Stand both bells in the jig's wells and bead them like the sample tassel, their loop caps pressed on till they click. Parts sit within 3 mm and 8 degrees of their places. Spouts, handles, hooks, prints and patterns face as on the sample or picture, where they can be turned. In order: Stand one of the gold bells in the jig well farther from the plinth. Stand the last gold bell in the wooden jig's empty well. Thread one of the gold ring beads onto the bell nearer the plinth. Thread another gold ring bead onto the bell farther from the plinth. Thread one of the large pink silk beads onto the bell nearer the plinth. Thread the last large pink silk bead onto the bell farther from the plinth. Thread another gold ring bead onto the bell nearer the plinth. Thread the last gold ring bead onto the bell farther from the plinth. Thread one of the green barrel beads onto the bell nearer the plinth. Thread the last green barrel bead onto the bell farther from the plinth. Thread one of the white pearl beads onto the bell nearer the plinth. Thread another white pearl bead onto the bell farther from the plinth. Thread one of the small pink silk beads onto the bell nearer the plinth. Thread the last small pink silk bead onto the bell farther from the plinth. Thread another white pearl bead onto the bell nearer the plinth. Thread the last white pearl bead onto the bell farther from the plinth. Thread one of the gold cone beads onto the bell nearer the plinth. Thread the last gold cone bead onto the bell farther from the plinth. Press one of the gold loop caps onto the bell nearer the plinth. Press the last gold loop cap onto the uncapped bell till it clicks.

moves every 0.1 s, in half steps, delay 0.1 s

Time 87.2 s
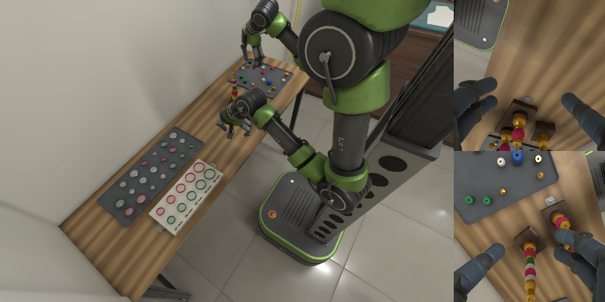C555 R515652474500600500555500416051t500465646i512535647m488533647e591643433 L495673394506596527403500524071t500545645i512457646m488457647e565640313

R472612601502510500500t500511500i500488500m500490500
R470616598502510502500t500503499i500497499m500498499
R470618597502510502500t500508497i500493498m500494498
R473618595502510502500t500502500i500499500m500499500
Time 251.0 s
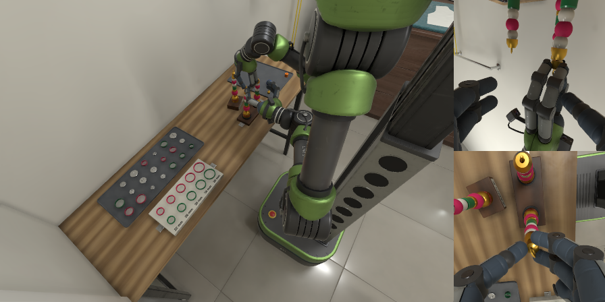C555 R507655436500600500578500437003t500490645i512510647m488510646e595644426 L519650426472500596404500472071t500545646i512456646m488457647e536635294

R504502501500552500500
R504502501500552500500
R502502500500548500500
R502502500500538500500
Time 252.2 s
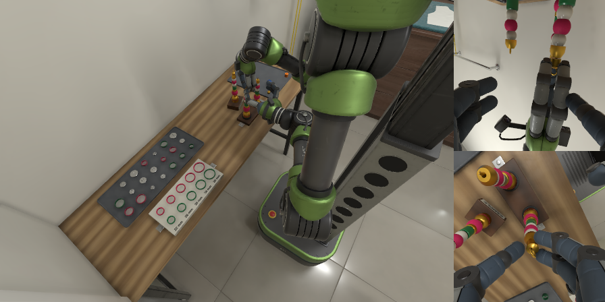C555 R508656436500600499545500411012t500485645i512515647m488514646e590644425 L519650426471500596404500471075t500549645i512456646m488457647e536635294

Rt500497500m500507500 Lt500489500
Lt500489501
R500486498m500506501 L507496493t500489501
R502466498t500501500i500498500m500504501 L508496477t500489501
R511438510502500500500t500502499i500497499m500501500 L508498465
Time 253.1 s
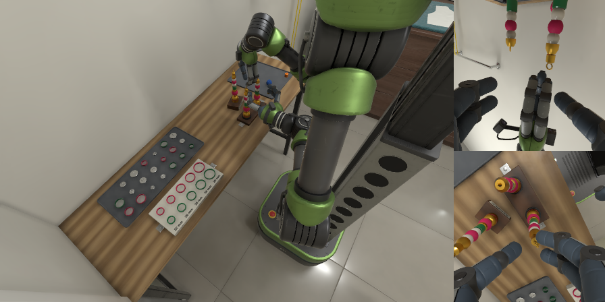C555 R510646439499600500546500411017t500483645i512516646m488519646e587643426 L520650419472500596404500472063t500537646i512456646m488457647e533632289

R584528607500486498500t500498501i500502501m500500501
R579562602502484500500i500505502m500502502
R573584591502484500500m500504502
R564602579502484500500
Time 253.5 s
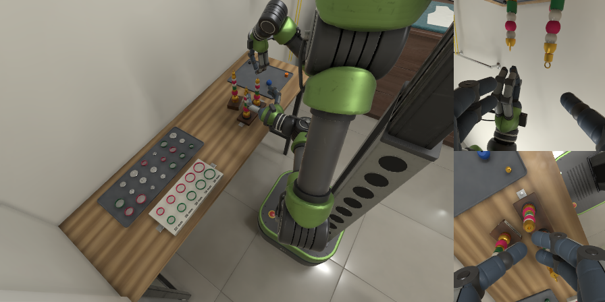C555 R522647455500600500553500415010t500487644i512513646m488515646e597645428 L520650418472500596404500472071t500544646i512456646m488457647e532631288

R558612570502484500500
R552620565502486500500
R551622563502486500500
R547626558502486500500
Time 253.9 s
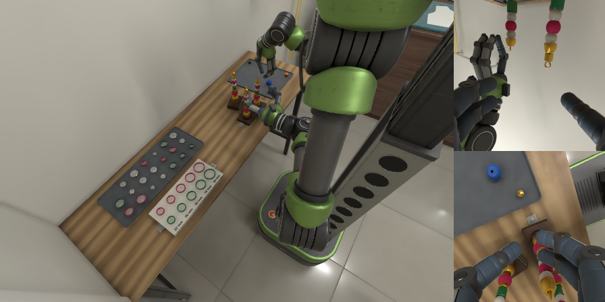C555 R531664466500600500560500420016t500483645i512516647m488516646e613645424 L520650418472500596404500472071t500544646i512456646m488457647e532631288

R542626551502488502500
R532614538500490502500
R521594524
R510564512
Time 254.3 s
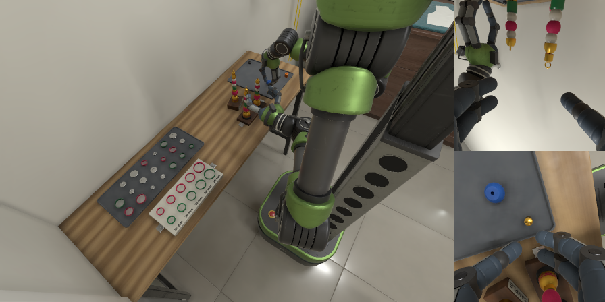C555 R537683475500600500565500424016t500483645i512516647m488516646e621644418 L520650418472500596404500472071t500544646i512456646m488457647e532631288

R505536505502500500500
hold
hold
hold
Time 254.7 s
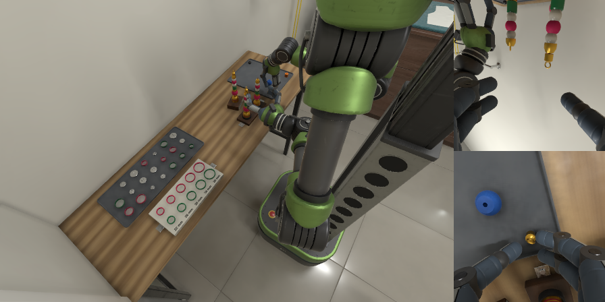C555 R538691476500600500566500425016t500483645i512516647m488516646e622644417 L520650418472500596404500472071t500544646i512456646m488457647e532631288

hold
R498512500
R496526501
R496536501
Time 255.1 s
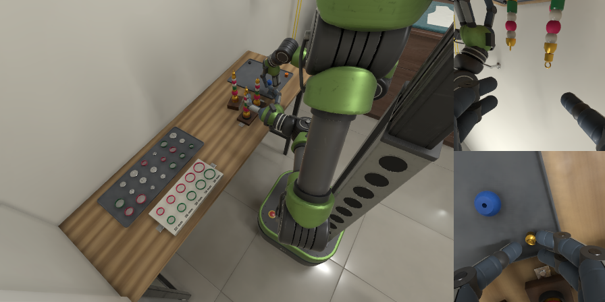C555 R538692476500600501566500425016t500483645i512516647m488516646e622644417 L520650418472500596404500472071t500544646i512456646m488457647e532631288

R498538500t500504500i500496500m500496500
R500528500i500495500m500495500
R502518498t500505500i500495500
Rt500501500i500499500m500499500
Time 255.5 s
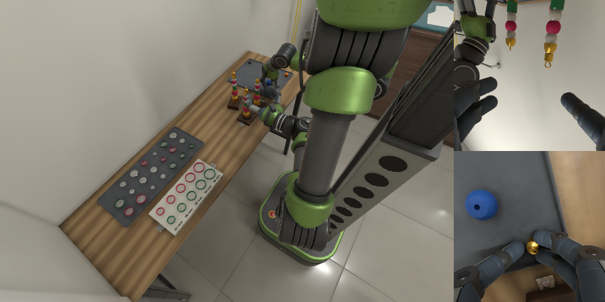C555 R538697476500600500566500425009t500486645i512512647m488513647e622644417 L520650418472500596404500472071t500544646i512456646m488457647e532631288

Rt500501500i500499500m500499500
Rt500501500i500499500
hold
hold
R500484500m500499500 L507500509500506500500
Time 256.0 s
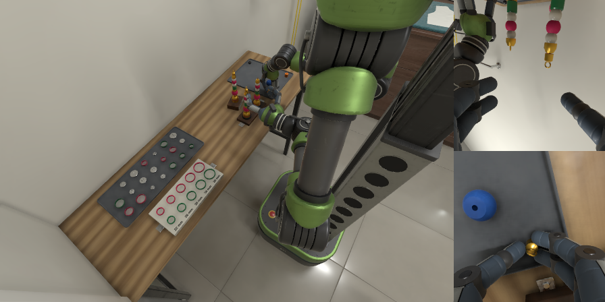C555 R538698476500600501566501425007t500487645i512511647m488512647e622644417 L520650418472500596404500472071t500544646i512456646m488457647e532631288

R499464496t500502499i500498499 L511500522500514500500
R492432489 L518502541500526500500
R487406480 L523504556500534500500
R479388468t500501500i500499500m500498499 L528504567500540500500
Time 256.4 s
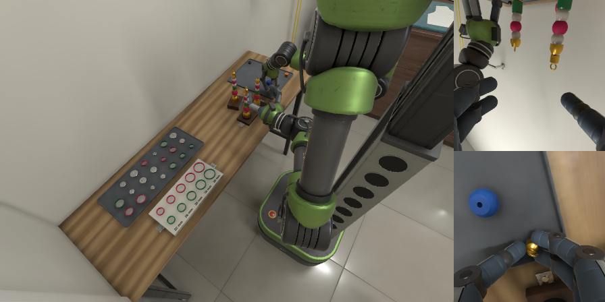C555 R538694476500600501566500425006t500488645i512510646m488512647e622644417 L521650421477500597403500477071t500545646i512456646m488457647e534631288

R474380461498500500500 L529504570500542500500
R469376456 L527504561500538500500
R465376454 L521504548500530500500
R464376450m500499500 L514502529500520500500
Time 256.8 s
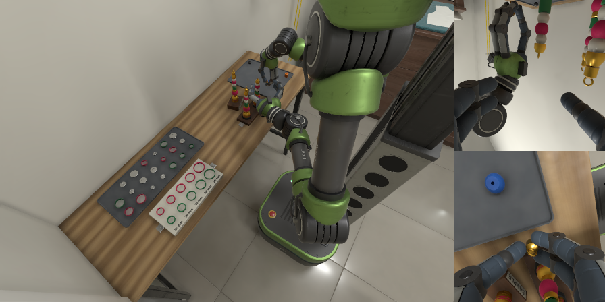C555 R534676471500600500566501425006t500488645i512510647m488511646e619644421 L526651431498500600400500498071t500545646i512456646m488457647e544634291

R462378447
R459388441
R456402436
R457432438
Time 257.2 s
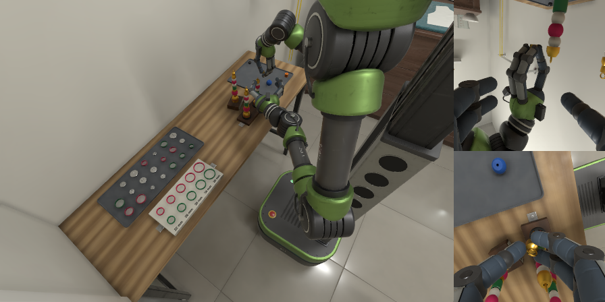C555 R528658463500600500566500425006t500488645i512510647m488511647e610645426 L527651435507499600400500507071t500545646i512456646m488457647e547635294

R464462446
R475484464
hold
hold
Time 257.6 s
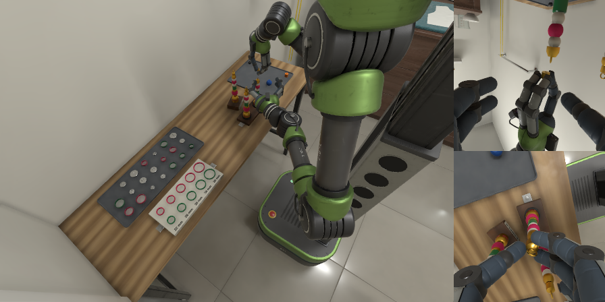C555 R521649455500600500566500425006t500488645i512510647m488511647e601645428 L527651435507500600400500507071t500545646i512456646m488457647e547635294

hold
hold
R502512498 L503500509
R503524496 L505498517
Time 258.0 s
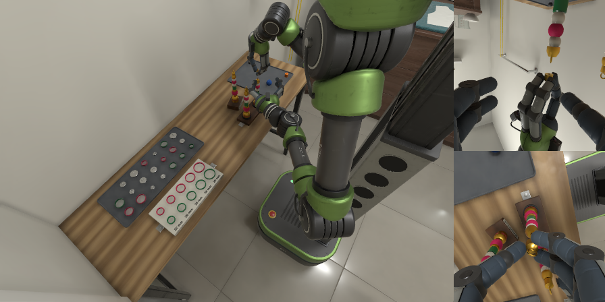C555 R521649454500600500566500425006t500488645i512510647m488511647e600645428 L527651435507500600400500507071t500545646i512456646m488457647e547635294

R503532496 L508498528498500500500
R503530496 L509496530
R502526498 L509496532
R502522498 L510498528
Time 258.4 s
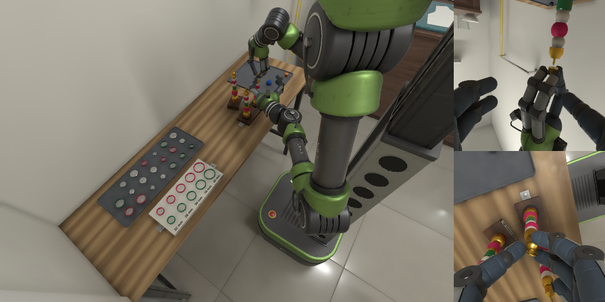C555 R521654454500600500566500425006t500488645i512510647m488511647e602645427 L528651439507500600400500507071t500545646i512456646m488457647e546636296

L507498519
hold
hold
L502500500
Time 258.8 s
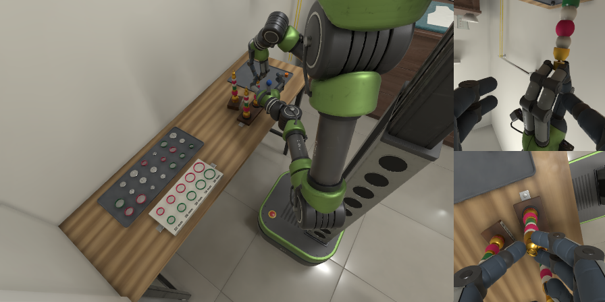C555 R521656454500600500566500425006t500488645i512510647m488511647e604645427 L529651442507500600400500507071t500545646i512456646m488457647e545638300

hold
R502500500
Rt500503499i500498499m500498499 L502498502
Rt500505498i500497499m500496498 L506498511
L511498522
Ri500496499 L513498534
Rm500496499 L515498543
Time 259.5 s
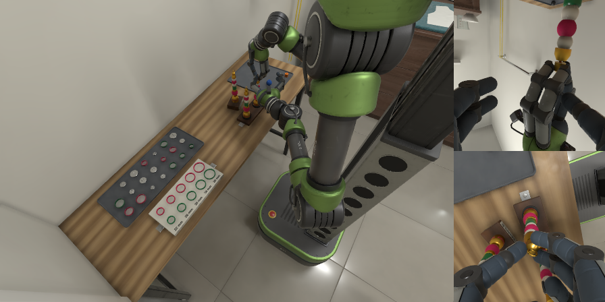C555 R521656454500600500566500425004t500489645i512510646m488511646e604645427 L530651443507500600400500507071t500545646i512456646m488457647e544638301

L515498543
Ri500497499 L514498539
L510506526
L506512515
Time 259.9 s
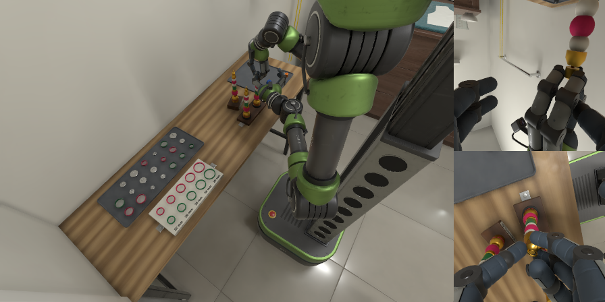C555 R521656454500600500566500425004t500489645i512509646m488510646e604645427 L531651450507500600400500507071t500545646i512456646m488457647e543641307

L503520505
L504524501
L502526498
L502530498
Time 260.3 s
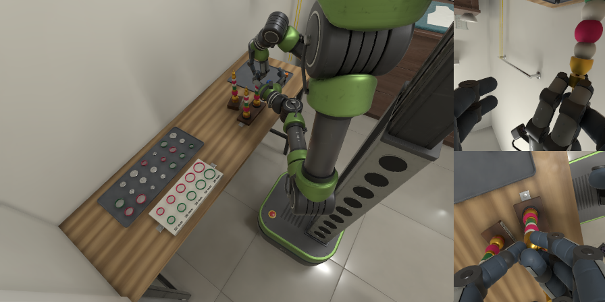C555 R521656454500600500566500425004t500489645i512509646m488510646e604645427 L532652452507500600400500507071t500545646i512456646m488457647e543641309

L500530498
L500526498
L500514498
L500500498t500500499
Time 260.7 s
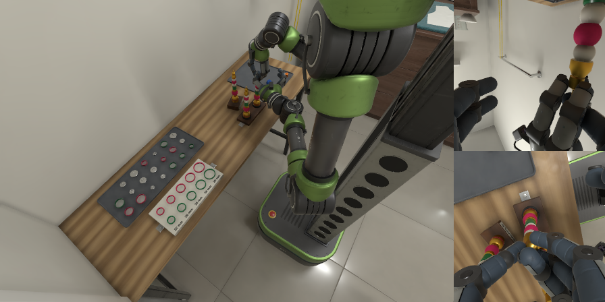C555 R521656454500600500566500425004t500488645i512509646m488510646e605645427 L532653452506499600400497506072t500545646i512456646m488457647e543641310

L500488498
L501480496
R500494500 L498480488
R502492498 L494484475
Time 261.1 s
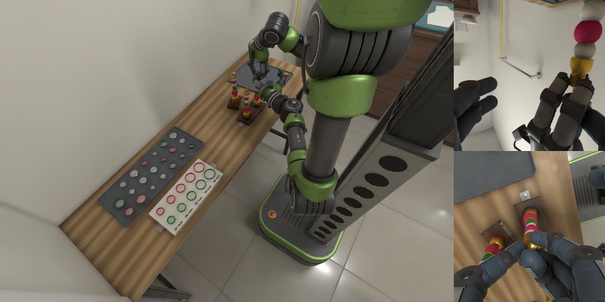C555 R521656454500600500566500425004t500489645i512509646m488510646e604645427 L532652452507500600400498507072t500546645i512456646m488457647e543641309

R502492498 L489490458
L487496445t500500501
R502496498 L485496445
L489498454
